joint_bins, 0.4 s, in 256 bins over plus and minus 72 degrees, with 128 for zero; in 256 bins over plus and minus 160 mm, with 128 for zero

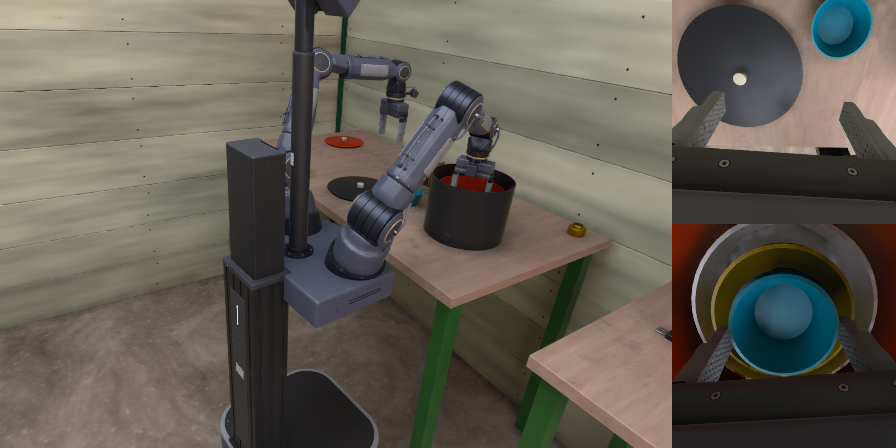R joints -15 38 -3 78 -19 70 0, 538 -143 135, 0 0 -100, 34 -94 0, 95. L joints -7 28 4 70 -22 87 3, 522 218 246, 0 1 -100, -18 -98 -1, 105. Torso joints 588. Base. Camera -677 -932 681, 58 69 -44, 78 -62 6

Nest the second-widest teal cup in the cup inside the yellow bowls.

128 128 128 128 128 128 128 215 129 127 128 128 128 127 127 243 128 128 128 128
